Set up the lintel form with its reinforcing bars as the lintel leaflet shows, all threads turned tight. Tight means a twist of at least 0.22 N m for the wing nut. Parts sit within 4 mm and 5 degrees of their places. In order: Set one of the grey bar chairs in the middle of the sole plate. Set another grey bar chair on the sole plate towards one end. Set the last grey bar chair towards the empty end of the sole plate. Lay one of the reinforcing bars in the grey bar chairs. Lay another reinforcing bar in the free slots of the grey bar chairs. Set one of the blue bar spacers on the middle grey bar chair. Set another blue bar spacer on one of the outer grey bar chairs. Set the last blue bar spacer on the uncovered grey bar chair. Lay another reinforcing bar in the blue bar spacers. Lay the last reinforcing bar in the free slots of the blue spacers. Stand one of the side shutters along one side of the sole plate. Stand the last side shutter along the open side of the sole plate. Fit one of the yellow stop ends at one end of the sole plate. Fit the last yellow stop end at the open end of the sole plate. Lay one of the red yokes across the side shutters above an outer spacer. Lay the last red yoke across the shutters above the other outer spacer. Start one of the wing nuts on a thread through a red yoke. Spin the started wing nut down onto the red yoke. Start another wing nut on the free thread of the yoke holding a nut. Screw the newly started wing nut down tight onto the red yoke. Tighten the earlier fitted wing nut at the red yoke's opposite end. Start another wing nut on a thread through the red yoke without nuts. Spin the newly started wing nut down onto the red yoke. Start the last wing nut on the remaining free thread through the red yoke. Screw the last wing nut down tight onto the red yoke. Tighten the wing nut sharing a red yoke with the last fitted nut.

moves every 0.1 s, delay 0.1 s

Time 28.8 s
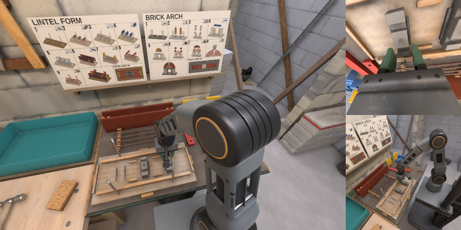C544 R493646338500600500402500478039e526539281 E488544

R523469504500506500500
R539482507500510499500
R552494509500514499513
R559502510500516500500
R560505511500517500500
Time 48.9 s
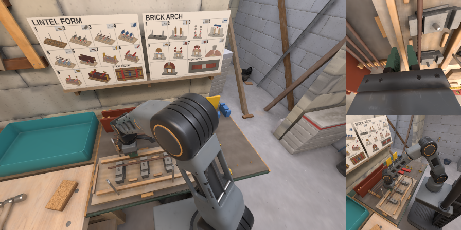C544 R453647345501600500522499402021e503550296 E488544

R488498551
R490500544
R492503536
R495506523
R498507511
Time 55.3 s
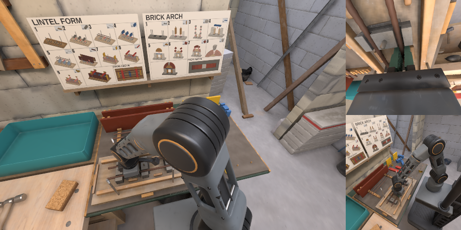C544 R459655317501600500522500402009e507544285 E488544

hold
R500502500501500500512
hold
R500502500500500500500
hold
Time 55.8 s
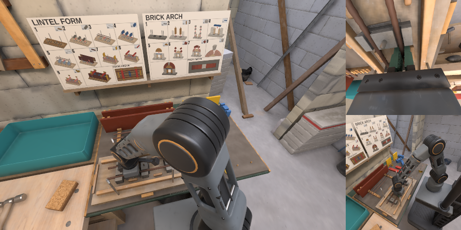C544 R459656317501600500522500402012e507544284 E488544

hold
hold
hold
hold
R501489500
R504479501
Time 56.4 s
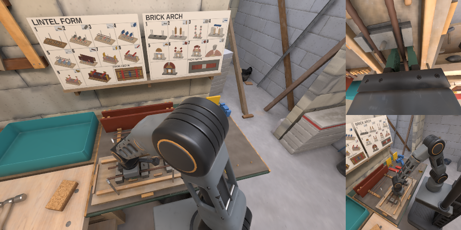C544 R459656317501600500522500402021e507545284 E488544

R517473504500498500500
R532473508500496500500
R546480513500494500500
R556490516500493500500
R560497518500492500500
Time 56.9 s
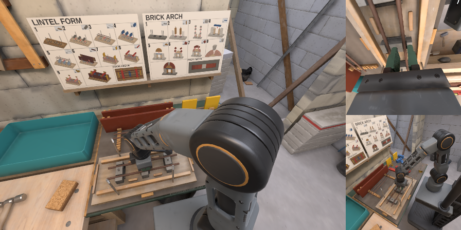C544 R475643321500600500529500404021e521539278 E488544

R561500519500491499531
R561501521501491499500
R559501523501491499500
R559501525500490499500
R558501528500490499500
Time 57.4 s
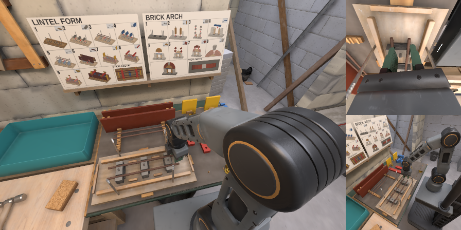C544 R507643332500600500544500410036e531538273 E488544

R555502533501490499500
R553502537501489499500
R549501541500489499500
R545501545500489499500
R541502550501489499500
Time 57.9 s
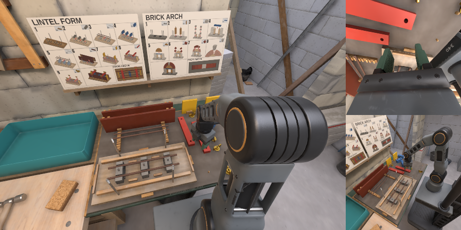C544 R538643354500600500563500422052e535540288 E488544

R538502554501489499500
R532502556500489500500
R527503556500490500500
R522504552501492499500
R517505544501493499500
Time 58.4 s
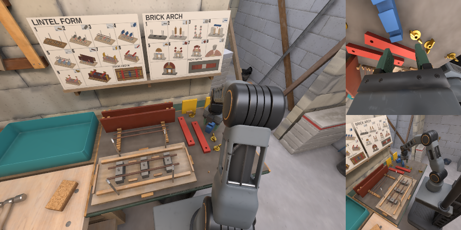C544 R553644380499600500575500434052e540549307 E488544

R511508530501495500500
R506510517
R502506507
R500502502
hold
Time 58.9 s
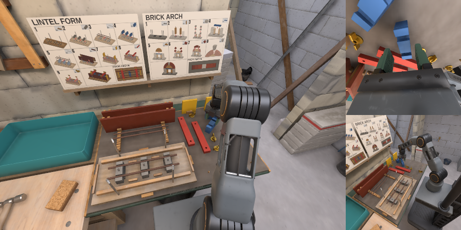C544 R557647391499600501579501439052e543557318 E488544

hold
hold
R502507499499499500500
R503514499
R502520499499500499500
R501521499
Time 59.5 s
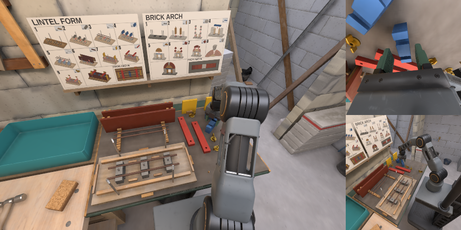C544 R558651391500600500579500439052e544558319 E488544

R500518500
R500513500
R500507500
hold
hold
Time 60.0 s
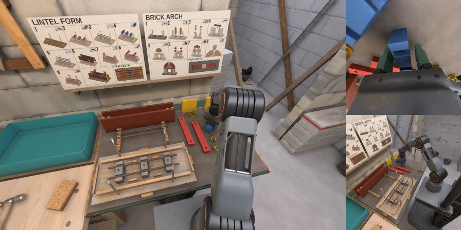C544 R558659391500600499579499439052e544561322 E488544

R500499500500500500460
R500499500500500500460
R500500500500500500460
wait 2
R500500500500500500460
R500500500500500500466
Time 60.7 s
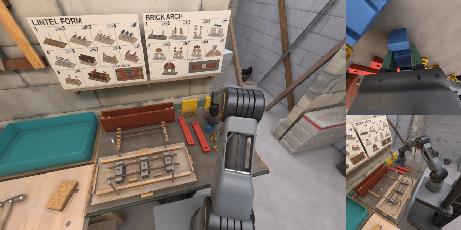C544 R558659391500600499579499439030e544561322 E488544

hold
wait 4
R499489498
R497477494500499500500
R492470480500495500500
R485470464500492500500
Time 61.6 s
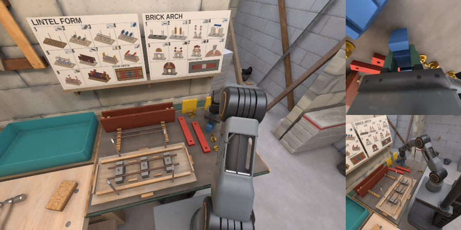C544 R558654389500600499580499440030e544559319 E488544

R477477453500489500500
R472486448500487500500
R467491447499485500500
R462492449499485500500
R457493453499485500500
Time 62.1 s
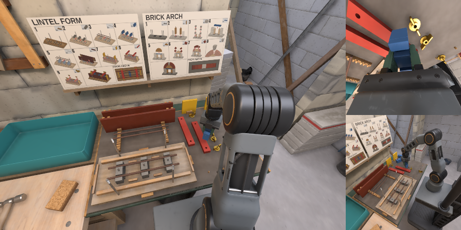C544 R545643365501600500591499458030e537544297 E488544

R454493457499485501500
R450493461499484501500
R447493465500484501500
R444494469500486500500
R442494472499486500500
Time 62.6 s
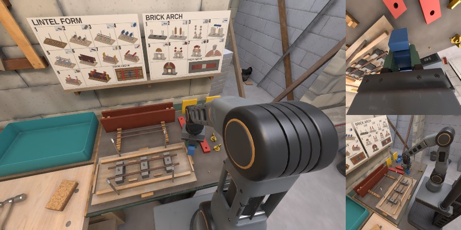C544 R519640343501600500599499485030e532538277 E488544

R440494475499486501500
R440495478499488501500
R439495479499488501500
R440495481500488501500
R447498485500490501500
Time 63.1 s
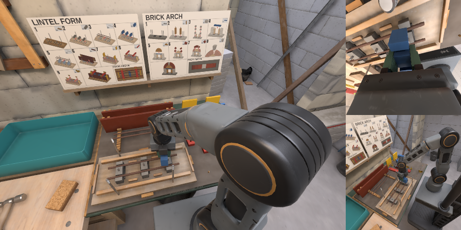C544 R487637330501600500600499510030e528538274 E488544

R455502488500493501500
R471506493499496501500
R486509496499498500500
R496507499500499500500
hold
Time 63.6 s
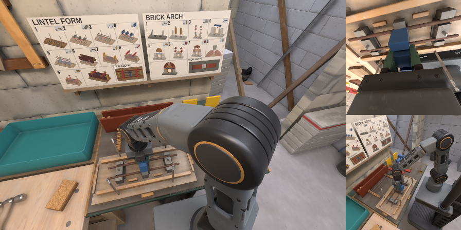C544 R468638325501600499598499521030e520540279 E488544

hold
hold
hold
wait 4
R499504501
R499509501
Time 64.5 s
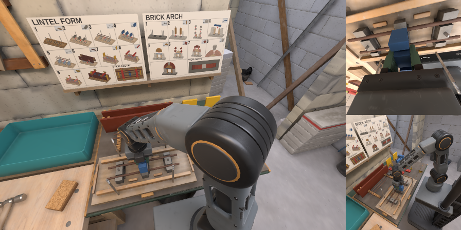C544 R468639325501600500598499522030e519540279 E488544

R499512501500499499500
R500512500
R500511500500500500500
R500509500
R500505500
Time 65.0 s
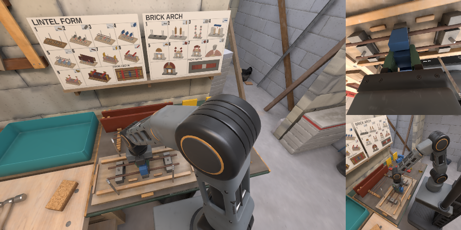C544 R468646325502600500597498522030e516541282 E488544

hold
hold
R500502500500500500514
hold
hold
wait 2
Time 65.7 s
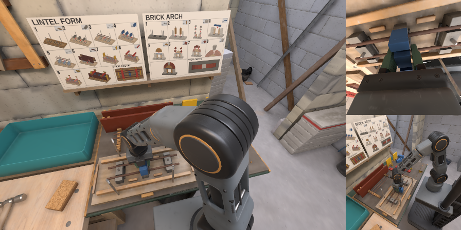C544 R468647325501600500598499522040e515541283 E488544

hold
hold
hold
R501489500
R500478500500501500500
R501472500500505500500
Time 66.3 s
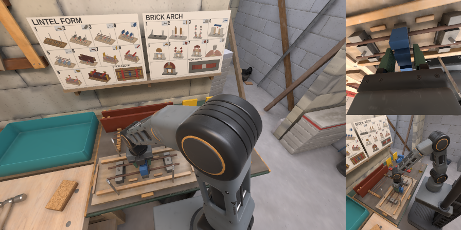C544 R468642325501600500598499522044e518540281 E488544

R503473501501512500500
R509482505503523500500
R519494508504532500508
R534502514505538500500
R548506519506542499500
